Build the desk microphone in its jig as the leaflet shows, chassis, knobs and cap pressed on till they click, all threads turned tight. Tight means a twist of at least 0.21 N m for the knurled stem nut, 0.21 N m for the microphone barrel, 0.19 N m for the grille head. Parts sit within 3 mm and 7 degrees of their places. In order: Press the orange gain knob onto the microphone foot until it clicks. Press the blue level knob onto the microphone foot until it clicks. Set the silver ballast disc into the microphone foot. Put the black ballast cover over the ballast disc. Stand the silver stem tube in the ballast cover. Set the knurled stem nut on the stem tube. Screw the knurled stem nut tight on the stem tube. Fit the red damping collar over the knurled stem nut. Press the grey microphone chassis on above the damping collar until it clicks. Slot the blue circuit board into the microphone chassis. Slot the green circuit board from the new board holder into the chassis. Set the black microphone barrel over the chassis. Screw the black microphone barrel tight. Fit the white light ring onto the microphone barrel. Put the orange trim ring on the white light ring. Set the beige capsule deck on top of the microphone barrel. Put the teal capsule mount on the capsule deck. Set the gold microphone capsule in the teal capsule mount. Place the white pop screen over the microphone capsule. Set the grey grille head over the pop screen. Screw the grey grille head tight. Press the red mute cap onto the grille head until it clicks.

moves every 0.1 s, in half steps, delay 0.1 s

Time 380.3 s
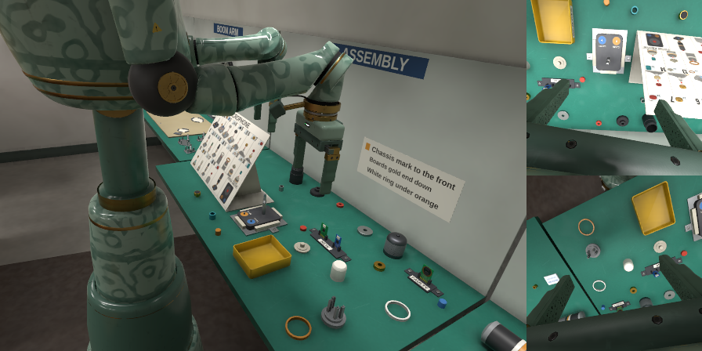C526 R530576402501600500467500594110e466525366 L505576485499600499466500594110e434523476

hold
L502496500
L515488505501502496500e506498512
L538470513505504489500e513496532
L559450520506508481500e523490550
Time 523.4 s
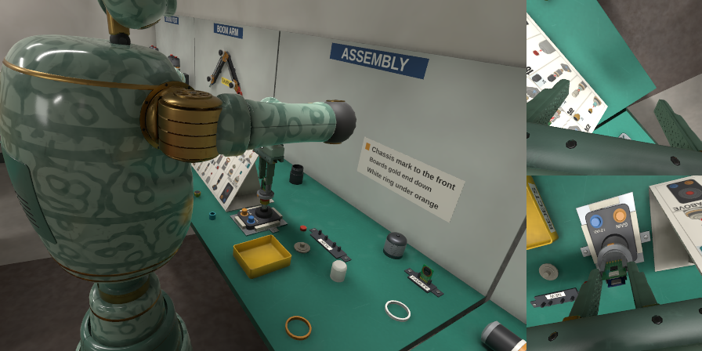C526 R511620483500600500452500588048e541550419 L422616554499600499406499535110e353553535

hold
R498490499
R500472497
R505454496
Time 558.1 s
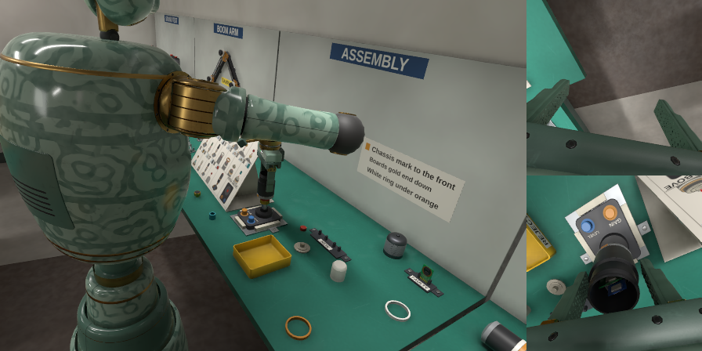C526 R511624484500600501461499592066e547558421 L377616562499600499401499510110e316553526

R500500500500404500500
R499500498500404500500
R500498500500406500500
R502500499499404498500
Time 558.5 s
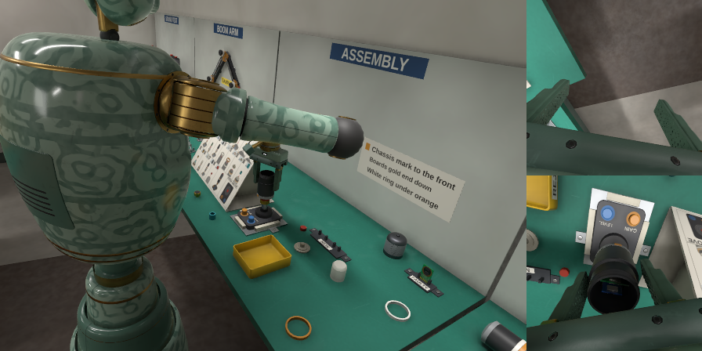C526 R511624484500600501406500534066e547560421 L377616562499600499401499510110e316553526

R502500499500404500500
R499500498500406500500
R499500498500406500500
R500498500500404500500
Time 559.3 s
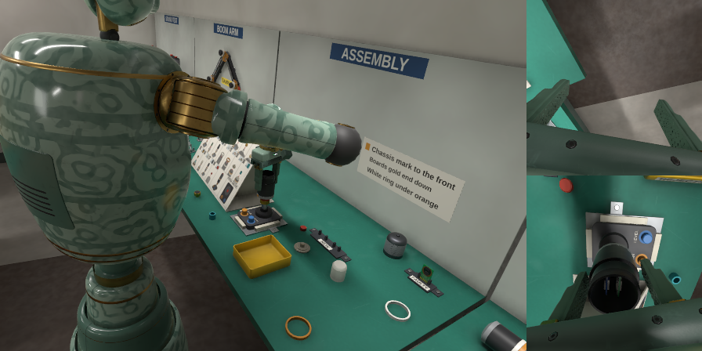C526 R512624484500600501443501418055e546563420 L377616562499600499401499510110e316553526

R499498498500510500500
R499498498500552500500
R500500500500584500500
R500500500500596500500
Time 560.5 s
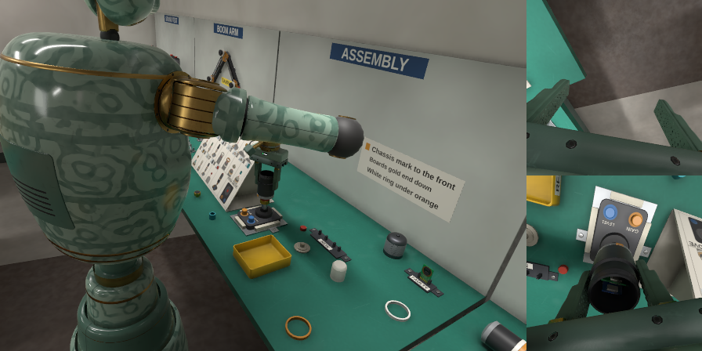C526 R512624484501600501426500567055e547559421 L378616562499600499401499510110e316553526

R497498500500530500500
R497498500501524502500
R498498501501524502500
R498498501501518502500
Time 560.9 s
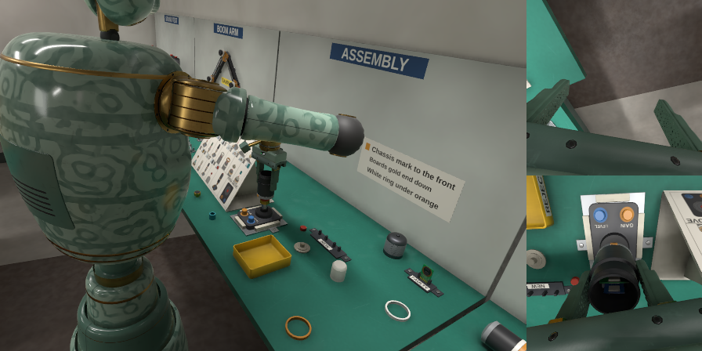C526 R512624484501600501439500579055e547558422 L378616562499600499401499510110e316553526

R499498498500500500500
hold
R500498500500496500500
hold
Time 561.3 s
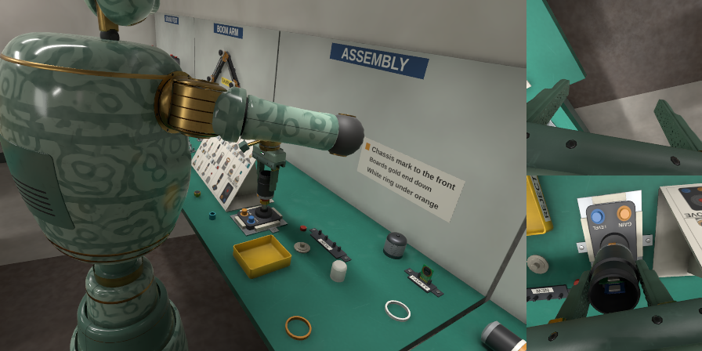C526 R512624484501600500441500581055e547558422 L377616562499600499401499510110e316553526

hold
hold
hold
R500498500500502500500
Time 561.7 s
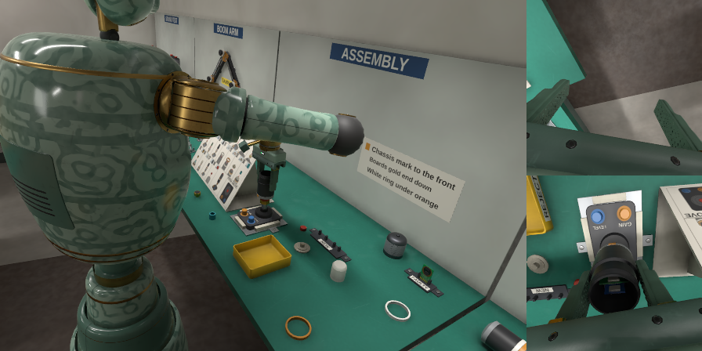C526 R512624484501600500441500580055e547558422 L377616562499600499401499510110e316553526

R499498498500508500500
R499498498500512500500
R500498500500512500500
R500498500500510500500
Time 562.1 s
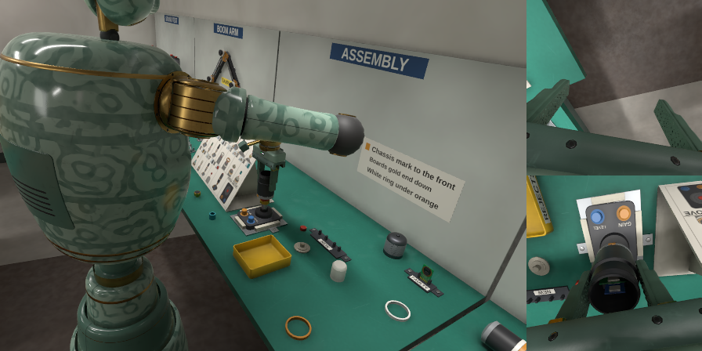C526 R512625484501600500445500584055e547558422 L377616562499600499401499510110e316553526

hold
hold
R500498500500502500519
hold
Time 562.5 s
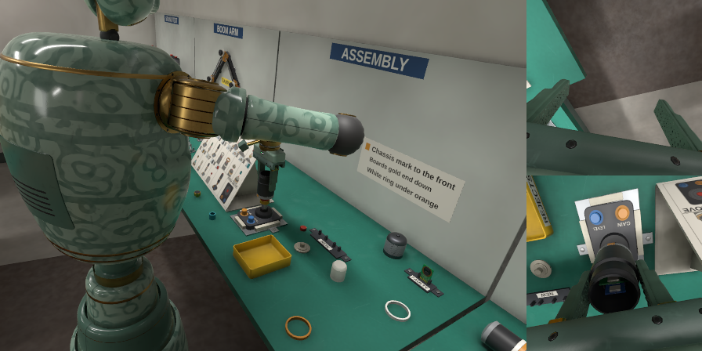C526 R512625484501600500446500584055e547558422 L377616562499600499401499510110e316553526

hold
hold
R499496498
R499476498
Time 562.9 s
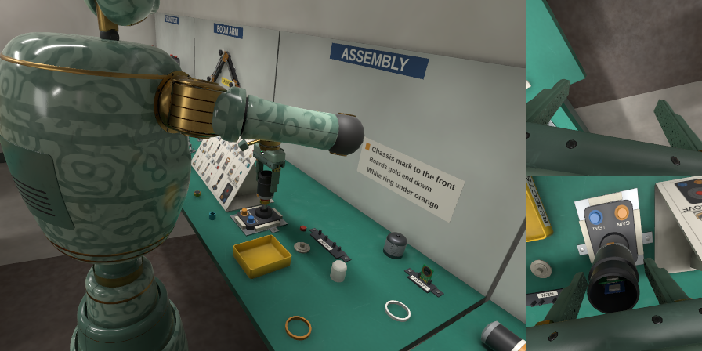C526 R512624484501600500447500585074e547557422 L377616562499600499401499510110e316553526

R500450500
R500428500
R502416496
R512420486500504500500
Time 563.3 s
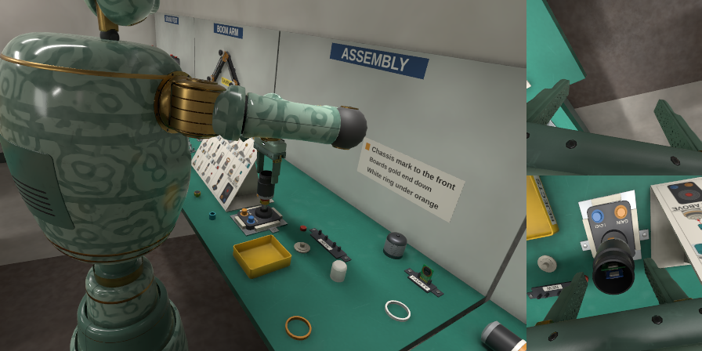C526 R512610483501600501447500585074e548550421 L377616562499600499401499510110e316553526

R524434472500510500503
R550466446500518500500
R571496422498526501500
R581510412498530501500
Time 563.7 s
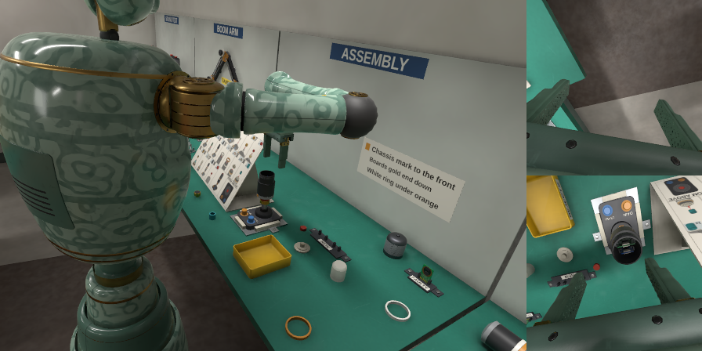C526 R519601475501600501456499590077e550545405 L377616563499600499401500510110e316553526

R583510411500530500500
R581510409499532498500
R581510409499532498500
R583510411500534500500
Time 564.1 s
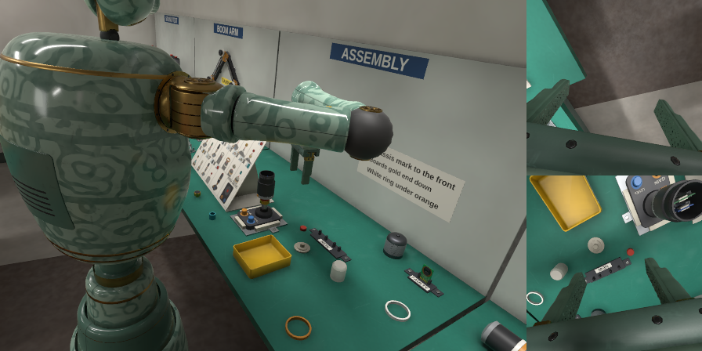C526 R539604452500600501482499598077e545545380 L377616562499600499401500510110e316553526

R583508411500536500500
R583506411499532498500
R583506411499526498500
R581510412500526500500
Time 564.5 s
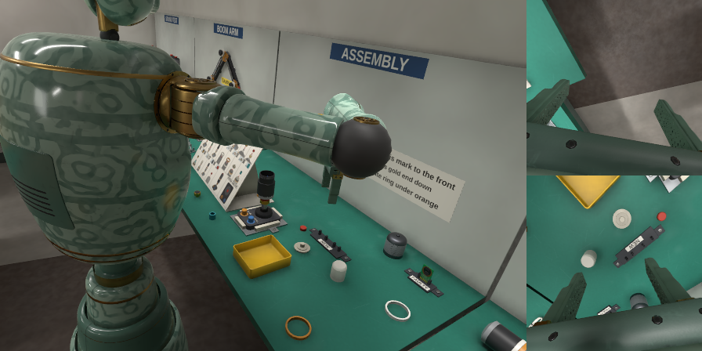C526 R557605432500600501505499600077e536544363 L377616562499600499401500510110e316553526

R581518412497528500500e473506458
R576538418499530498500
R569560426499530498500
R561576432499532498500
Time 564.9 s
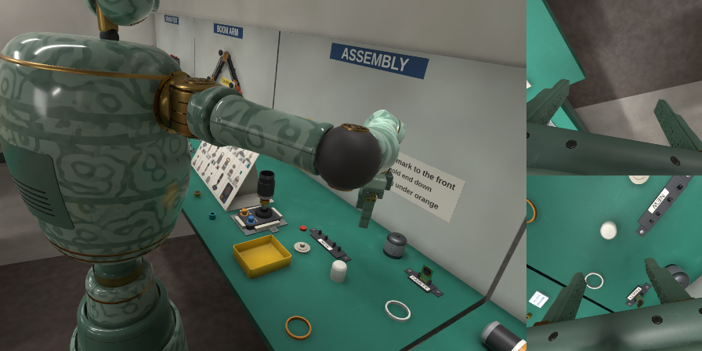C526 R574614414500600501528499596077e532545356 L377616562499600499401499510110e316553526

R558586438500536500500
R553592444500534500500
R551596448499532498500
R546592455500530497500
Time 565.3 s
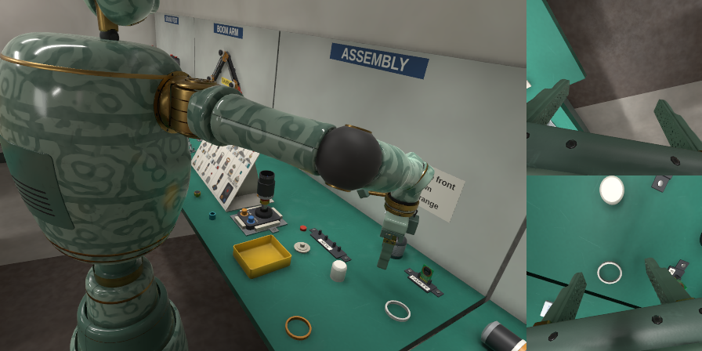C526 R585634401499600501551500586077e535546360 L377616562499600499401499510110e316553526

R541584458500526497500
R530564467499520498500
R521544478499514498500
R511524491
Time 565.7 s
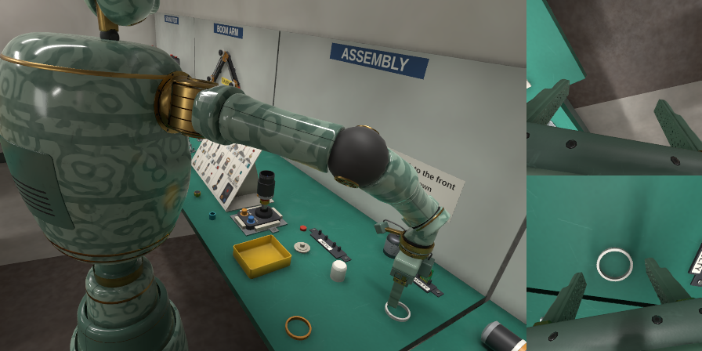C526 R592648393500600501564500576077e540549369 L378616562499600499401499510110e316553526

hold
hold
hold
R500514500
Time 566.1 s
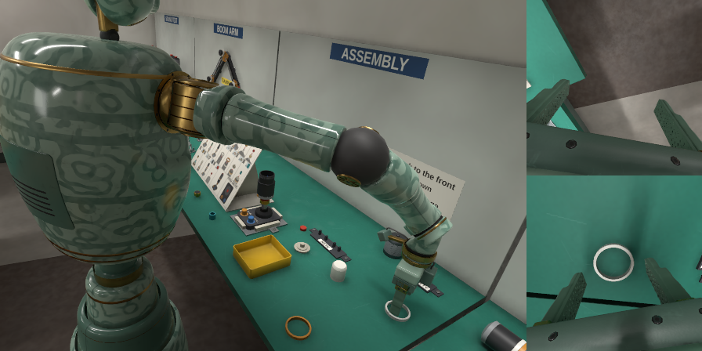C526 R593649393500600500565499576077e540549370 L377616562499600499401499510110e316553526

R499530498
R497534500500502500500
R498530501
R500516500
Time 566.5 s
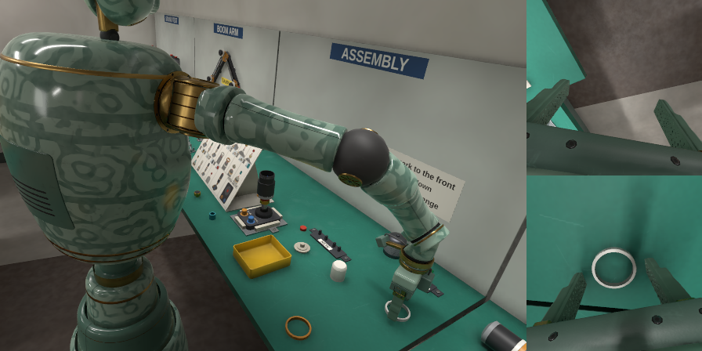C526 R593656393500600501565499576077e543552374 L378616562499600499401499510110e316553526

R499504498500500500475
hold
hold
hold
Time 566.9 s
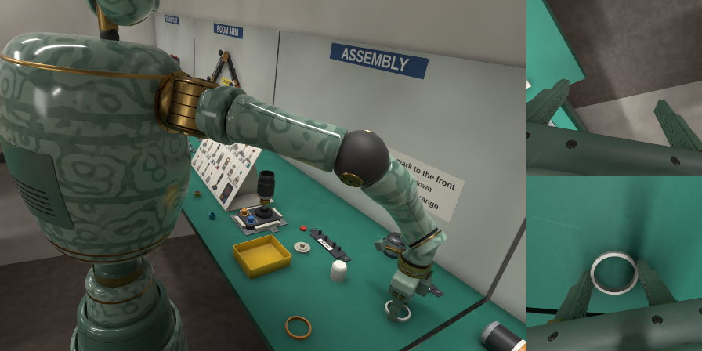C526 R593656393500600501566499576057e543552375 L377616562499600499401499510110e316553526

R500496500
R500476500
R495454504502498499500
R487442513500488500500
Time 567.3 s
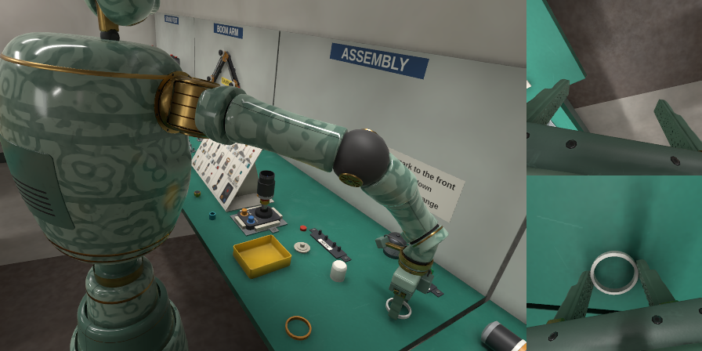C526 R592650394501600501564499577057e541550370 L378616562499600499401499510110e316553526

R476434524500476500500
R467422536501466502500
R459408545501458502500
R454402548498454501500e474494460
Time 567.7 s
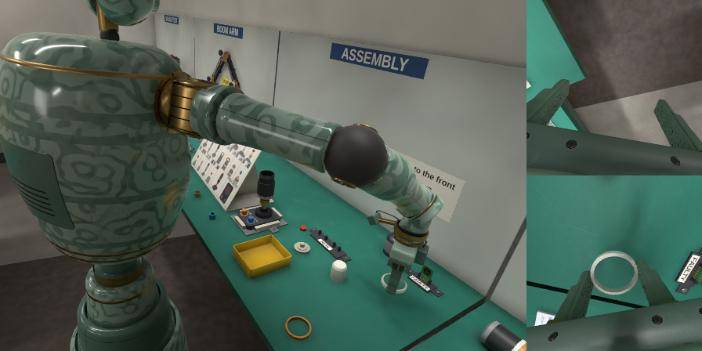C526 R586634401501600501545498589057e535545360 L378616562499600499401499510110e316553526

R452402550498452501500e477498470
R449406555501450502500
R444412561501446502500
R436424567498448501500
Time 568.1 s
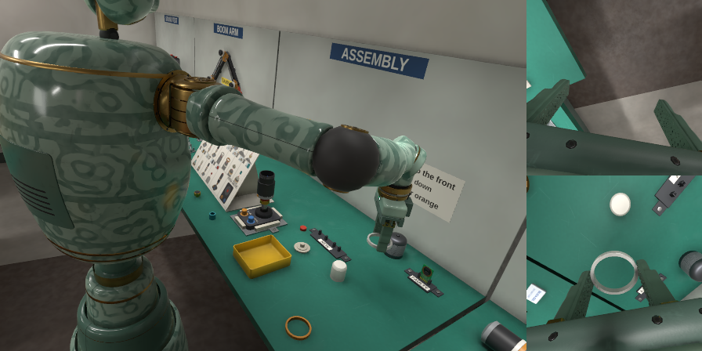C526 R575614413502600502509498600057e531544355 L377616562499600499401499510110e316553526

R429438575498452501500
R424462582500454503500
R419484588500454503500
R417496589500454503500
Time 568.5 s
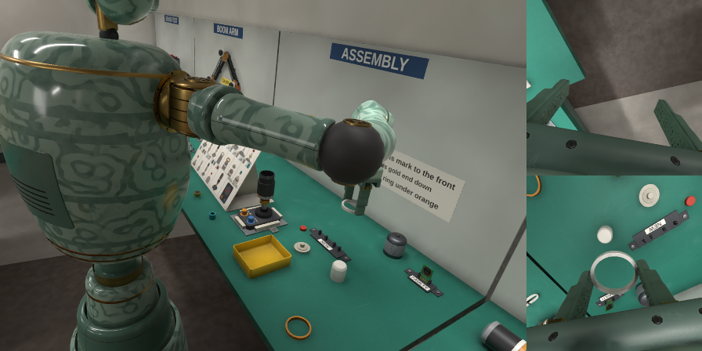C526 R557604433501600501469500595057e535544361 L377616562499600499401499510110e316553526

R416500590500454503500
R416500590501454502500
R416500588501454502500
R416504588501456502500
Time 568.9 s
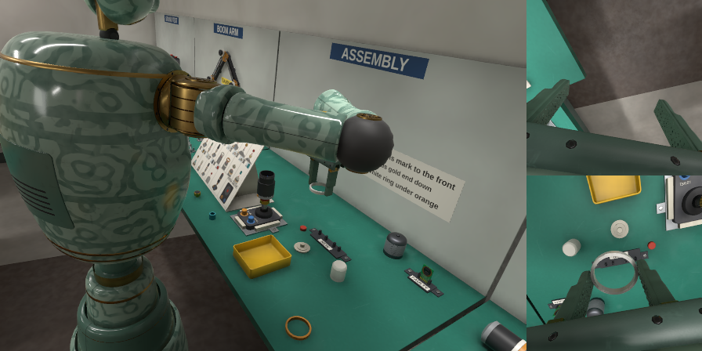C526 R541604450501600501442500581057e544545377 L377616562499600499401499510110e316553526

R417506589501456502500
R419510588500454500500e523508614
R420512587500454500500e513506619
R424512582501458502500e503510612
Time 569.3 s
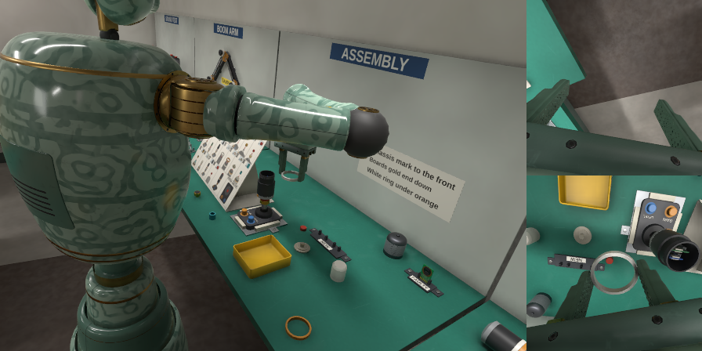C526 R522607472501600500415500553057e550548402 L378616562499600499401499510110e316553526

R431514574501462502500
R446512554503470500500
R465508537503480500500
R483502518
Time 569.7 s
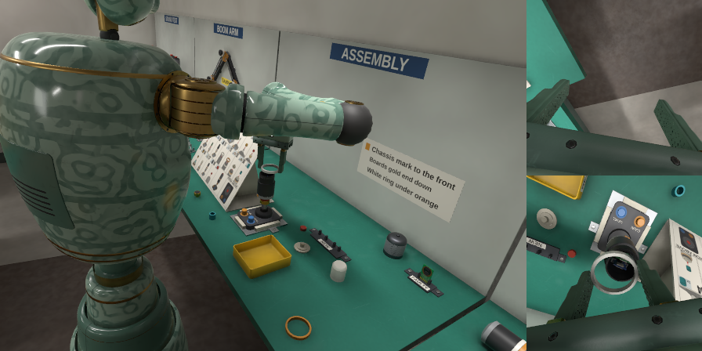C526 R512609483501600501407500536057e549550420 L377616562499600499401499510110e316553526

R495500504500498500500
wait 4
R502500499
hold
hold
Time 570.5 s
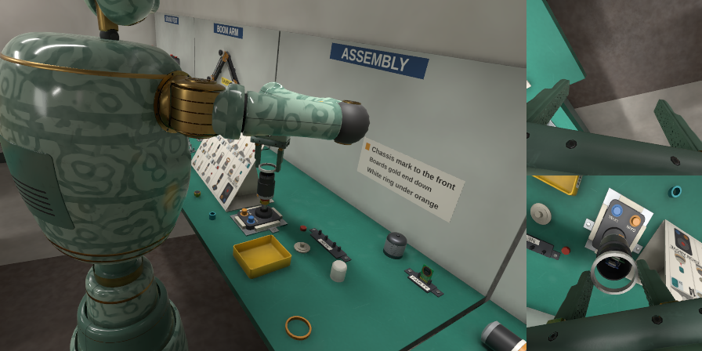C526 R512609484500600501407500536057e548550421 L377616562499600499401499510110e316553526

hold
R499502498
R499506496498500501500
R499508496
R499510498
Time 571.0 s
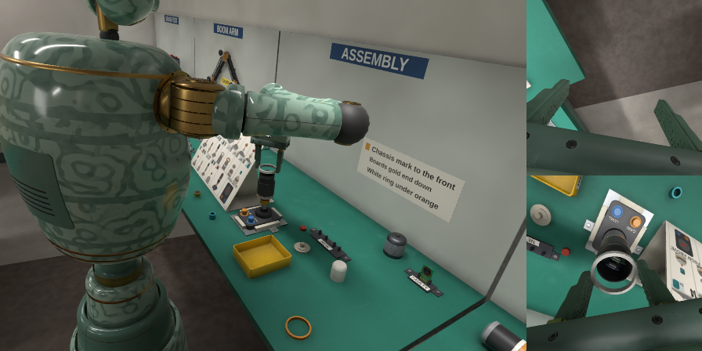C526 R512610483500600500407500536057e548551421 L377616562499600499401499510110e316553526

R499510498
R500510500
R500510500
R499510498
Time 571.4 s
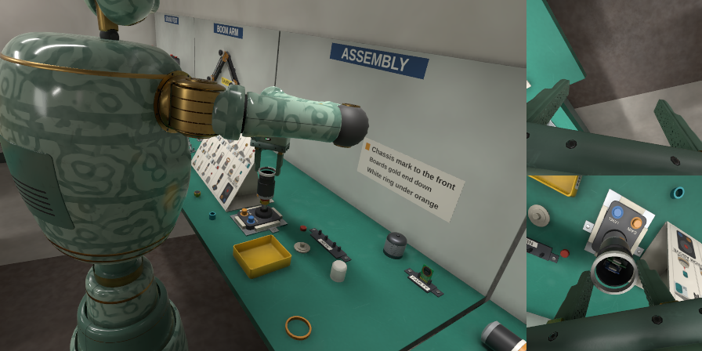C526 R511613483500600500407500536057e548552421 L377616562499600499401499510110e316553526

R499510498
R500510500
R500510500
R500508500
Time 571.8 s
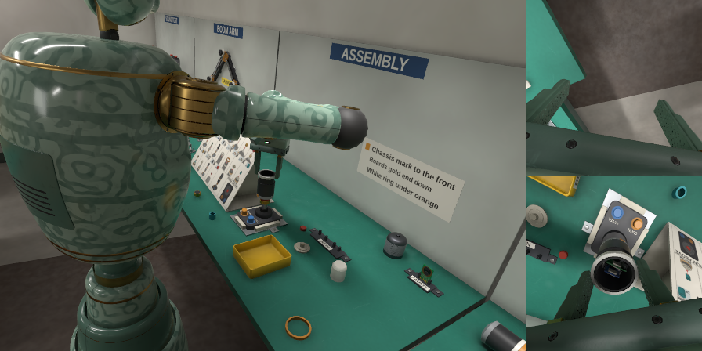C526 R511615483500600500407500535057e548554421 L377616562499600499401499510110e316553526

R500508500
R500510500
R499510498
R499510498
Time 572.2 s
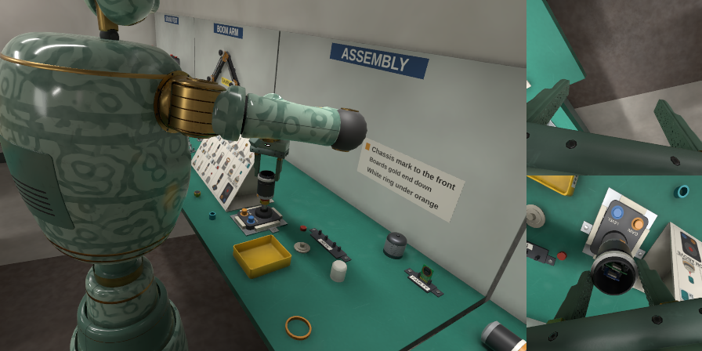C526 R511617483500600500407500536057e548555421 L377616562499600499401499510110e316553526

R500510500
R502510499
R500508497
hold
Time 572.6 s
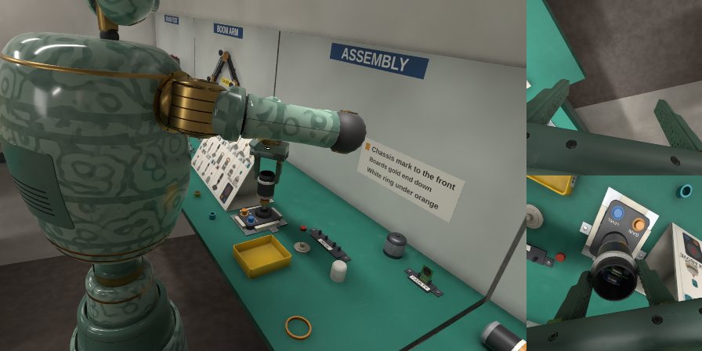C526 R512619483500600501406500535057e548556421 L377616562499600499401499510110e316553526

hold
R500500500500500500500
hold
hold
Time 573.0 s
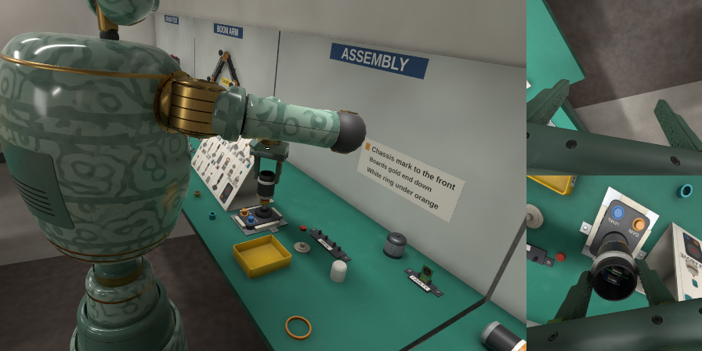C526 R512619483500600501406500535057e548556421 L377616562499600499401499510110e316553526

hold
R499500498500500500519
hold
hold
hold
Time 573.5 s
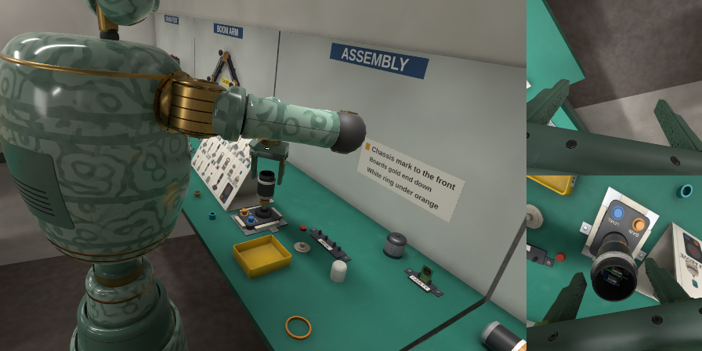C526 R511619483500600501406500535076e548556421 L377616562499600499401499510110e316553526

R502498499
R502482499
R500460500
R500438500
R500424497
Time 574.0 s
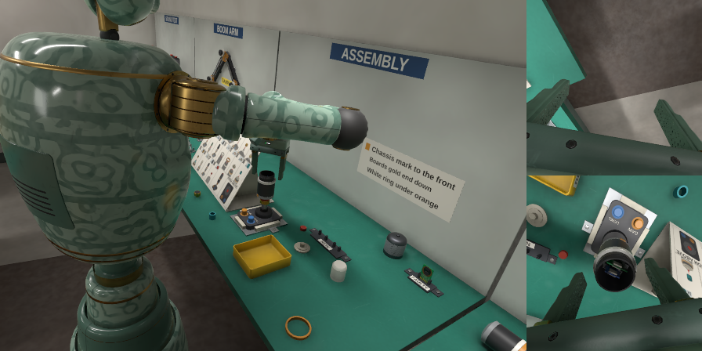C526 R512609483500600501407500535076e548552421 L377616562499600499401499510110e316553526

R514434479500508500500
R533458454500518500500
R551482428498528501500
R563500411498534501500
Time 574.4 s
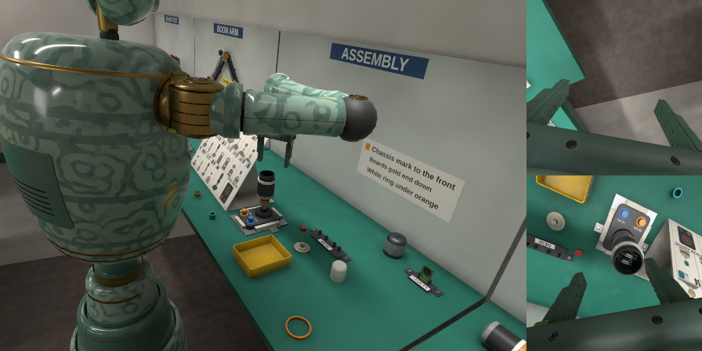C526 R518601474500600501412500547076e550546408 L377616562499600499401499510110e316553526

R567510407500536500500
R567510407500536500500
R565510404497538500500
R562510404497540500500
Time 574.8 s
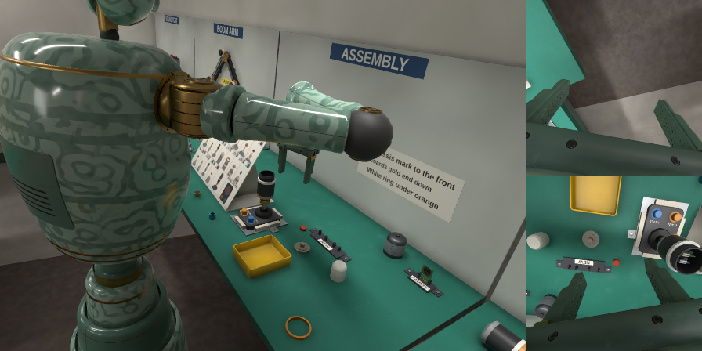C526 R532604453500600501428499570076e546546381 L377616562499600499401500510110e316553526

R557508400497542500500
R552506397499542498500
R542506394499538498500
R528506390500532500500e428494407
